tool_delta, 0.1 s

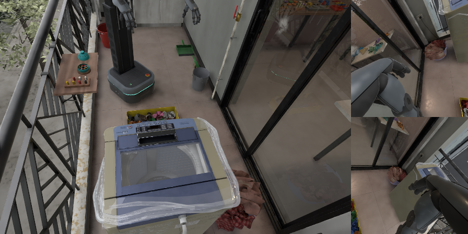R -242 635 1243, 0 100 0, 73 1 -69, 96, tips 17 -13 122, 29 106 123, 6 107 125, -18 107 121. L 163 701 1494, 0 100 1, -73 -1 69, 96, tips 17 13 122, 29 -106 123, 6 -107 125, -18 -107 121. Base. Camera 1770, 7 77 63, 100 -9 0

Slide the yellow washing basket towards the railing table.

R500494497499500500500t500500500 L500506496501500500500 B540501536
